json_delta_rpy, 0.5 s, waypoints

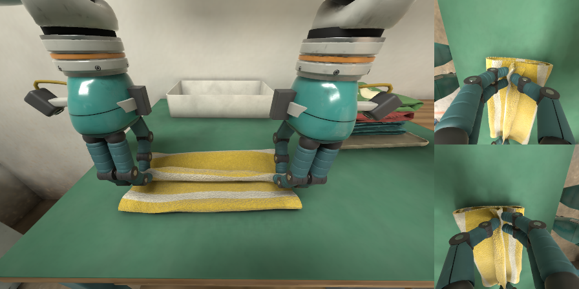R 348 -108 42, -2 0 -100, -100 -1 2, 2, tips 0 -20 143, 12 -2 144, -12 -2 144. L 355 124 43, -3 0 -100, 100 1 -3, 2, tips 0 15 144, 12 -4 145, -12 -4 145. Base. Head 0 36. Camera 194 0 216, 81 0 -58, 0 -100 0

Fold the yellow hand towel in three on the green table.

{"right": {"position": {"x": -1.4, "y": -0.1, "z": 0.0}, "rotation": {"roll": 0.0, "pitch": 3.5, "yaw": 0.0}, "grip": 0.32, "thumb": {"thumb_x": 0.0, "thumb_y": -9.5, "thumb_z": 2.5}, "index": {"index_x": 0.0, "index_y": 30.3, "index_z": 2.6}, "middle": {"middle_x": 0.0, "middle_y": 29.6, "middle_z": 2.3}}, "left": {"position": {"x": -4.9, "y": 0.2, "z": 0.1}, "rotation": {"roll": 0.0, "pitch": 3.3, "yaw": 0.0}, "grip": 0.32, "thumb": {"thumb_x": 0.0, "thumb_y": 13.7, "thumb_z": 1.3}, "index": {"index_x": 0.0, "index_y": -25.2, "index_z": 0.9}, "middle": {"middle_x": 0.0, "middle_y": -24.9, "middle_z": 0.9}}, "head": {"pan": 0.1, "tilt": -0.1}}
